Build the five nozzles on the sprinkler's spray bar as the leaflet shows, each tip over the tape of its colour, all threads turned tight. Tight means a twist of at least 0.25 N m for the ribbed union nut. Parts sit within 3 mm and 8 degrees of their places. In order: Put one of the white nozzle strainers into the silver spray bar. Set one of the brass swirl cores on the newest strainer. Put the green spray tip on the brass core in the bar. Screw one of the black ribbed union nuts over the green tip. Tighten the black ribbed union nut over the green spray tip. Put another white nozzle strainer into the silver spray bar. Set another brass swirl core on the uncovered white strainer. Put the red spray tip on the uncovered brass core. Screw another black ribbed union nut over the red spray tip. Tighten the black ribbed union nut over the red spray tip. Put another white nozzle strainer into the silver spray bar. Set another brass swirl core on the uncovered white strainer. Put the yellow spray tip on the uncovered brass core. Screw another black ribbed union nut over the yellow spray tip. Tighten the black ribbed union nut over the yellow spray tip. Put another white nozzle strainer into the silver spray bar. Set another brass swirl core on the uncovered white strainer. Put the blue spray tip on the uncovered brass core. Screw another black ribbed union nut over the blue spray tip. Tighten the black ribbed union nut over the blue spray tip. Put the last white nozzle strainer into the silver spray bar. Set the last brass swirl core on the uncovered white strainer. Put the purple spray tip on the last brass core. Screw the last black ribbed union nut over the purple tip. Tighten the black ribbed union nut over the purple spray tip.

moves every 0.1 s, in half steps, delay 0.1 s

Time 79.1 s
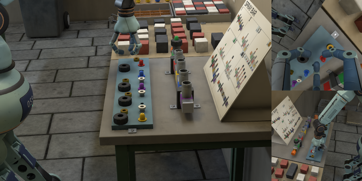C524 R488648657500600500598500520032t500476633i521512632m480512633e437521626

R518500524500444500500
R521500527500432500500
R520500525501426498500
R519506527501422498500
R519512527500426500500
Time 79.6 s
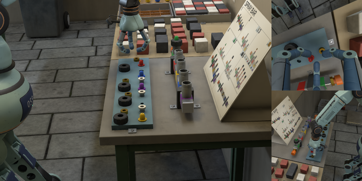C524 R492648663500600500572500569032t500476633i521512632m480512633e439524629

R515532519500456500500
R507548511500484500500
R503552503
R500542500
R500522500
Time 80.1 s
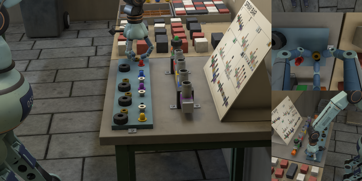C524 R495658666499600500550500586032t500476633i521512632m480512633e445532634

hold
hold
Rt500505501i496498501m504498500
hold
Rm504498500
Rt500503500i496497500m504497500
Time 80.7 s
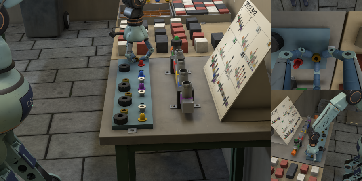C524 R495660666499600500550500586025t500480632i518511632m482510633e445533634

Rt500503500i500499500m504497500
Rt500503500i501500500m505497500
Rt500500499i498499499m502499498
Rt500501498i494497497m505497496
Rt500503497i491495495m507496494
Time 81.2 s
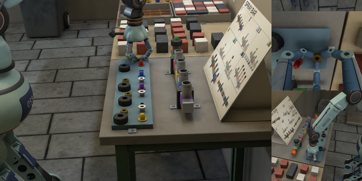C524 R495660666500600500550500586019t500483632i517509632m486509633e445533634

Rt500504498
R501490498
R500470500i494497497
R500442500
R501418498
